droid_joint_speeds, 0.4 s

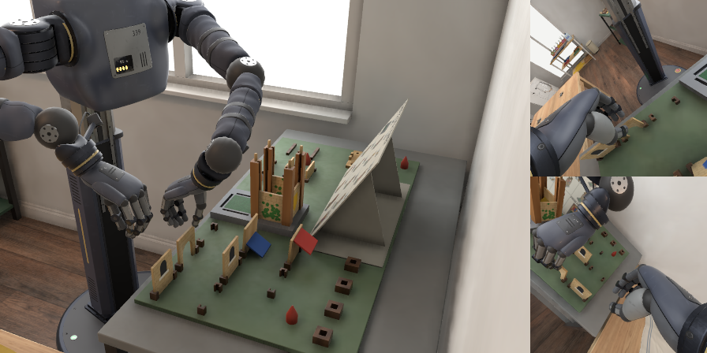R joints 89 80 -99 119 77 -45 13, 481 -300 214, 0 0 -100, 86 50 0, 17, tips 15 31 125, 21 63 125, 4 62 126, -13 63 121, -28 65 109. L joints 74 -11 -93 47 113 -92 -111, 441 -119 118, -1 0 -100, 98 21 -1, 16, tips 15 -31 125, 21 -62 125, 4 -62 125, -13 -63 122, -28 -65 109. Torso joints 763. Base. Camera 1214 -785 784, -56 68 -48, 76 65 2

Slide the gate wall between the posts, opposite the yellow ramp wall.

[0.00, 0.00, 0.00, 0.00, 0.00, 0.00, 0.00, 0.82, 0.000, 0.000, 0.000, 0.000, 0.000, 0.000, 0.000, 0.000, 0.000, 0.000, 0.000, 0.000, 0.000, 0.000, 0.000, -0.09, -0.05, -0.02, -0.14, -0.07, 0.03, -0.10, 0.84, 0.000, 0.000, 0.000, 0.000, 0.000, 0.000, 0.000, 0.000, 0.000, 0.000, 0.000, 0.000, 0.000, 0.000, 0.000, 0.000, 0.000, 0.000, 0.000]
